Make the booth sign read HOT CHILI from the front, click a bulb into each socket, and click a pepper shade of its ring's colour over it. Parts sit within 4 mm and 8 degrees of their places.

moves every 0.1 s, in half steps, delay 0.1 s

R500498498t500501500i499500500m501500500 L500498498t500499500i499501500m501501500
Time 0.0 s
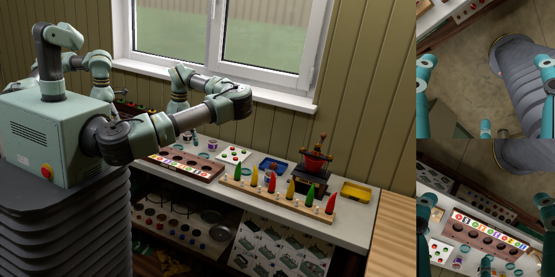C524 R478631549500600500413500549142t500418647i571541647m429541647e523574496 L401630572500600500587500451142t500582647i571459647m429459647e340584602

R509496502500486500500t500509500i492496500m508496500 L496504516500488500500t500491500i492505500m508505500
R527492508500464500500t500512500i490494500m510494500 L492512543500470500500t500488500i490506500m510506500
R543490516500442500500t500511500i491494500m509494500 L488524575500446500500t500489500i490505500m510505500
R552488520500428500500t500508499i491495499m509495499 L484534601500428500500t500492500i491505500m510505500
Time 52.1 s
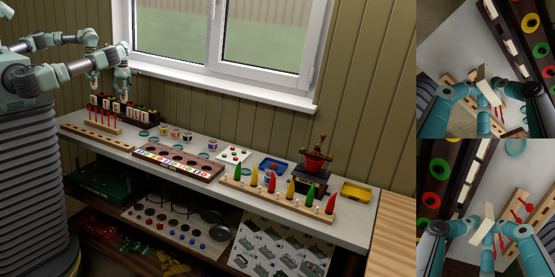C524 R384644720500600499445500416006t500483645i504507643m495507642e388579647 L335635743500600499555501583007t500516645i505492642m495492642e265584731

B511512516
R505496486502500501500
hold
hold
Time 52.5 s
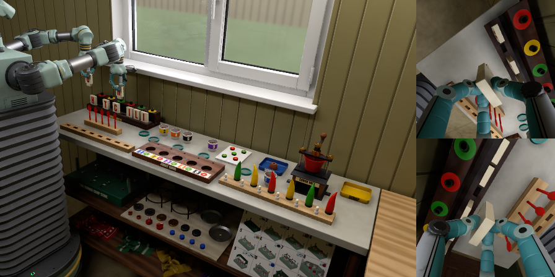C524 R381643725500600500447500415006t500483645i504507643m495507642e386579653 L331633746500600500553500585007t500516645i505492642m495492642e261584735

hold
hold
hold
hold
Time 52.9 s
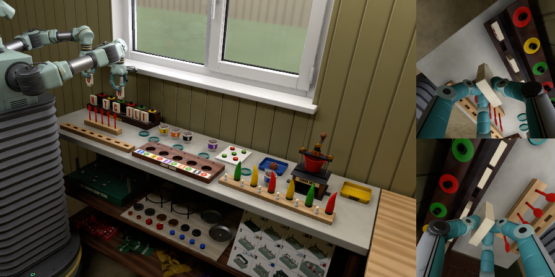C524 R381644726500600500447500415006t500483645i504507643m495507642e385580654 L330634747500600500553500585007t500516645i505492642m495492642e261584735

hold
hold
L500494494
hold
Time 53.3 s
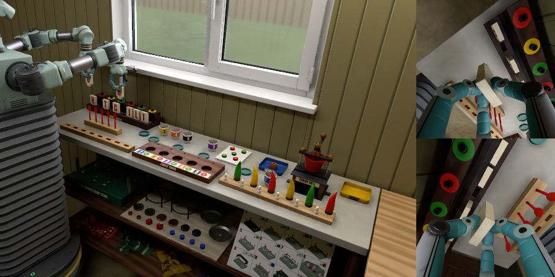C524 R381644725500600501447500415006t500483645i504507643m495507642e385580654 L331634747500600500553500585007t500516645i505492642m495492642e261584735

hold
hold
R501522504 L506522509
R505550513502498500500 L517548518502502500500
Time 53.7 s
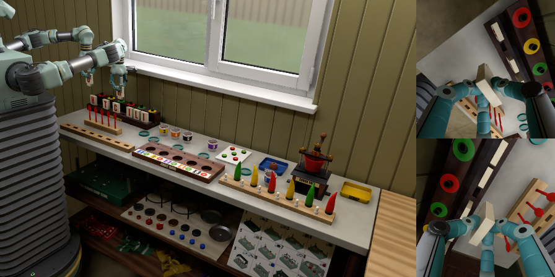C524 R381644726500600500447500415006t500483645i504507643m495507642e385580654 L331634747500600500553500585007t500516645i505492642m495492642e261584735

R510584522 L529584532
R512604530504498499500 L538606542502502500500
R511604526 L541618547502502500500
R507590519502498500500 L538620546
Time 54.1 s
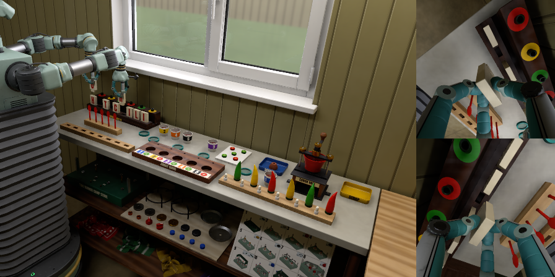C524 R383659730500600501448501414006t500483645i504507643m495507642e382590659 L336649753500600500554500584007t500516645i505492642m495492642e268593734

R502556508 L530608536503502497500
L520590524503502497500
L511558510
hold
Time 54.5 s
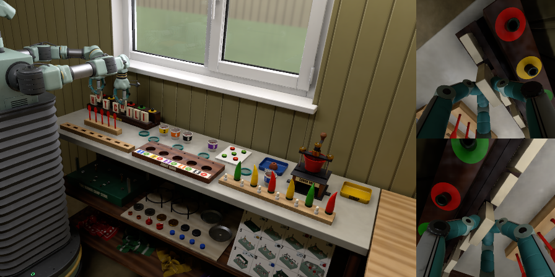C524 R383666732500600502449501414006t500483645i504507643m495507642e381595660 L340664758501600501555499584007t500516645i505492642m495492642e273601732

R499498494
L498500499
hold
hold
hold
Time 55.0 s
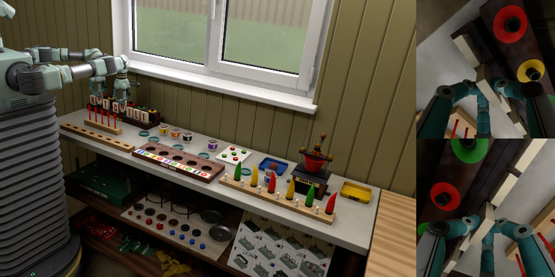C524 R383666732500600502449501414006t500483645i504507643m495507642e381595660 L340666759501600502555498584007t500516645i505492642m495492642e274604731

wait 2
L499494494
R497496497
hold
L497496497
hold
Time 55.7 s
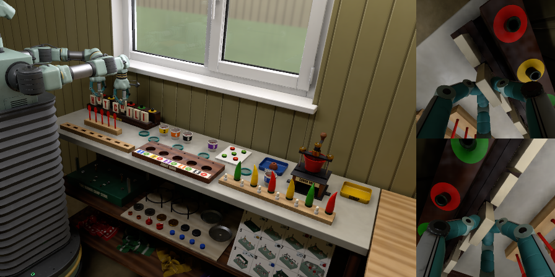C524 R383666732500600502449501414006t500483645i504507643m495507642e380595660 L340666759501600502555498584007t500516645i505492642m495492642e274603731

R499496494
hold
R499498494 L497500497
R500502494502502501500 L496504499498500500500
R500506494 L496510499496500499500
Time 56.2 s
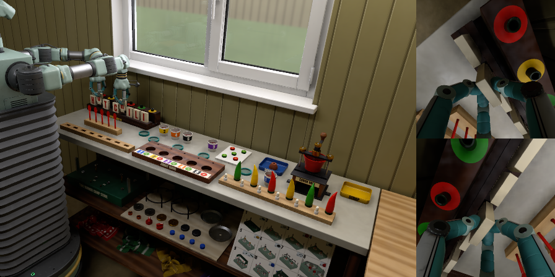C524 R383666732500600502449502414006t500483645i504507643m495507642e381595660 L340666759501600502555498584007t500516645i505492642m495492642e273604732

R500512494 L498514499
R499518494 L499518496
R497522495 L497520497
R497524495 L497524497
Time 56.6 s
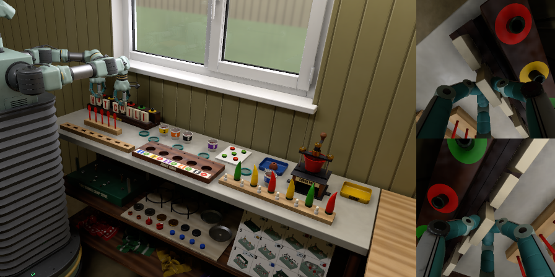C524 R383669731499600503448502415006t500483645i504507643m495507642e382597660 L340669759502600500555499584007t500516645i505492642m495492642e274605731

R497524497 L497524497
R499520496 L497520497
R499516496 L499514496
hold
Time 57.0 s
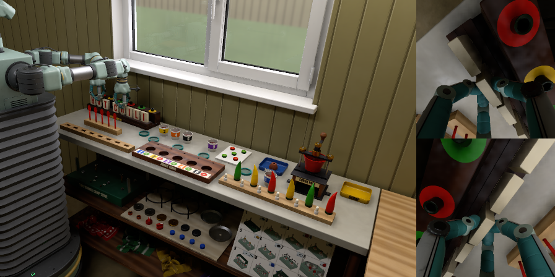C524 R383672732499600503448502415006t500483645i504507643m495507642e381599660 L340673759502600500555499584007t500516645i505492642m495492642e274607731

hold
hold
L497498497
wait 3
Rt500525485i475482477m524483479 Lt500475485i477517479m524517479
Rt500509496i490493494m509494494 Lt500491496i491507494m509507494
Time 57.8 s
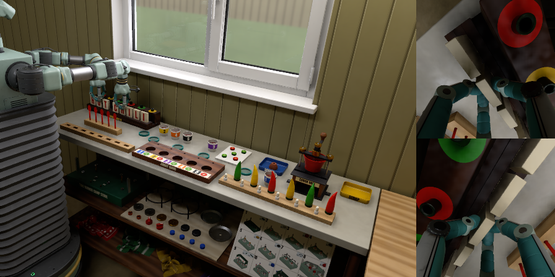C524 R383674732499600503448502415006t500483645i504507643m495507642e381600660 L340674759502600500555499584007t500516645i505492642m495492642e274608731

R499494494t500499500i501500500m499500500 Lt500501500i501500500m499500500
R499490494t500498500i502501500m498501500 L499490496t500502500i502499500m498499500
R501468489502498500500t500498500i502501500m498501500 L500470492502498500500t500502500i502498500m498498500
R508442482504494499500t500497500i503502500m497502500 L506442482504494499500t500503500i503498500m497498500
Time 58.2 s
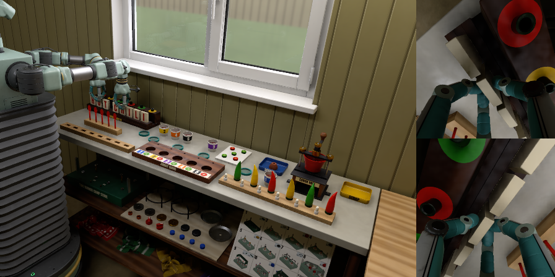C524 R383673731499600503448502414012t500480646i507508644m492508643e382599660 L340673759502600500555499584013t500519646i507491643m492491643e274608731

R521416462508486498500t500488500i514506501m487506502 L515416461510484498500t500511500i513495502m487495502
R536402439509478496500i516506502m486506503 L526400440517476496500i515495503m486495503e500458502
R548398422511470495500t500494500i514505502m487505503 L536396421521468495500t500506501i514496503m487496503e512456497
R553400416513468495500i508502502m492502502 L540398414525464492500m492498502
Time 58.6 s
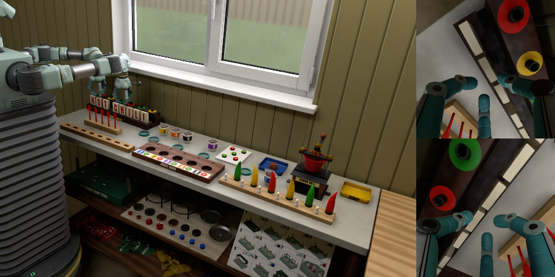C524 R387661726501600506455506411035t500469646i519513645m481513645e389592654 L343661754503600506548494588034t500529646i519487645m481487645e272602732

R548414422513470495500i504501501 L538412420523466492500i505499501
R540428436509474496500 L531428434519472493500
R525452459505482497500 L518452458512482497500
Ri501500500 L509474477506490499500m499500500
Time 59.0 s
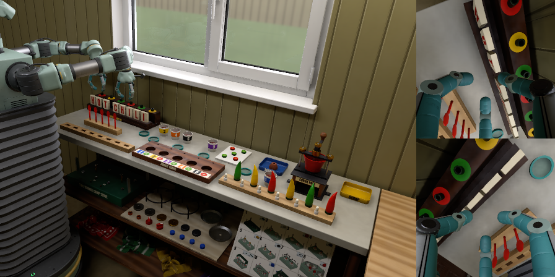C524 R395647714502599514471514405042t500470646i525515647m475514647e402581636 L349647741505598519530480593042t500529647i525485646m475486647e276594731

hold
L498496499
R496496499
hold
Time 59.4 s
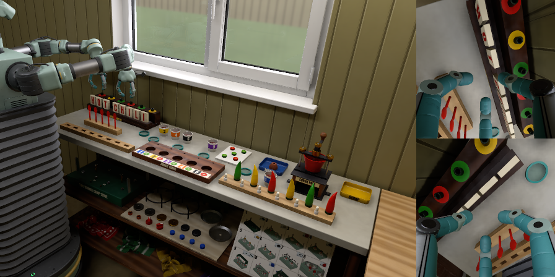C524 R396646714502599514473514405043t500470646i525515647m475514647e402581635 L350646741504598520529480594042t500529647i525485646m475486647e277593730

hold
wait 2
R496498501
hold
hold
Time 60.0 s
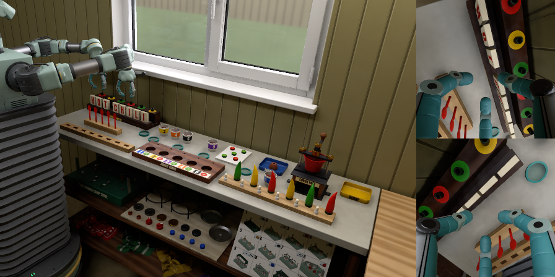C524 R396646714502599514473514405043t500470646i525515647m475514647e402581635 L350646741504598520529480594042t500529647i525485646m475486647e277593730

hold
hold
B500498499
B500492498
B501484495
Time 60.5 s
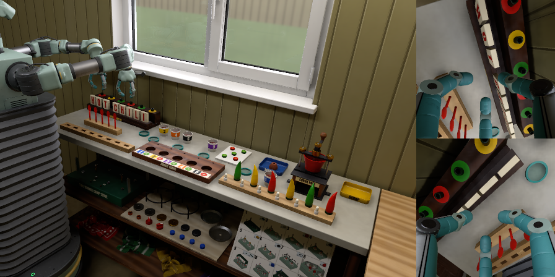C524 R396646713502599514472514405043t500470646i525515647m475514647e403581634 L351646740505598520529480594042t500529647i525485646m475486647e278593730

B501474493
B501466490
B501457488
B501451485
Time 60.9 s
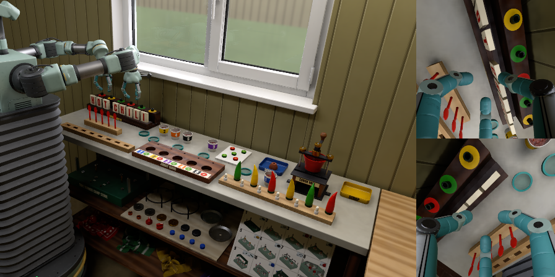C524 R407646705503599513470514405043t500470646i525515647m475514647e411581628 L362646733505598520531480593042t500529647i525485646m475486647e287593725

B501444484
B501440482
B502436481
B501433480
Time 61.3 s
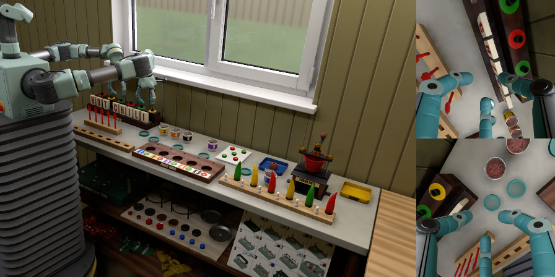C524 R435646683503599513465514407043t500470646i525515647m475514647e435581604 L391646713506598519536480591042t500529647i525485646m475486647e317593708

B501431480
B501430480
B502431480
B501433480
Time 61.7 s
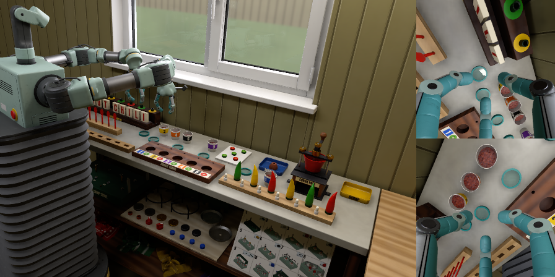C524 R462646657504599513460514409043t500470646i525515647m475514647e458581579 L421646690507598519541480589042t500529647i525485646m475486647e347593690

B501436481
B501441482
B502446484
B501453486
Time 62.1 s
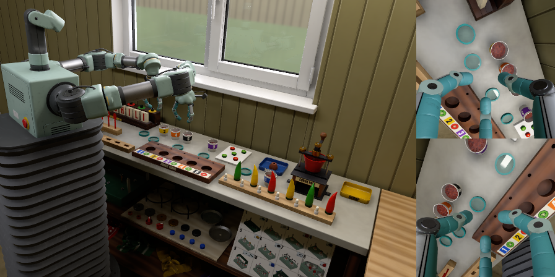C524 R486646634504599513455514412043t500470646i525515647m475514647e477581556 L445646669508598519546480587042t500529647i525485646m475486647e371593673

B501460489
B501468491
B501476493
B500486495
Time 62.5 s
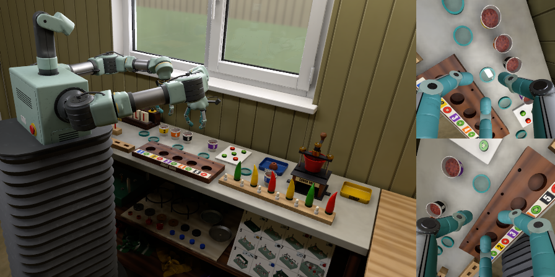C524 R498646620505599513453514413043t500470646i525515647m475514647e487581543 L459646656508598519548480585042t500529647i525485646m475486647e384593662

B500494498
B501494498
B503488497
B506479494
